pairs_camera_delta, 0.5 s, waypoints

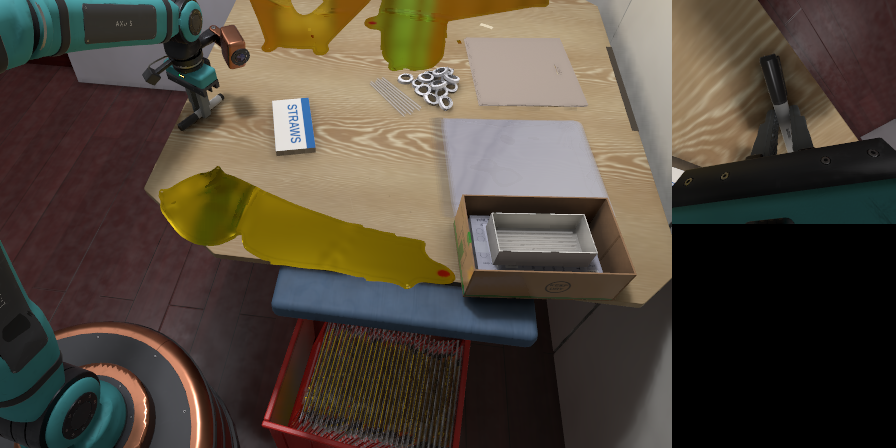R -308 -263 1120, 1 59 80, -82 -46 35, 16. Camera 1508, -1 -59 -81

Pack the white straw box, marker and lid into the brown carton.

position x=+9 y=-15 z=-30 rotation rx=+0.1 ry=+0.8 rz=+0.7 grip=-3
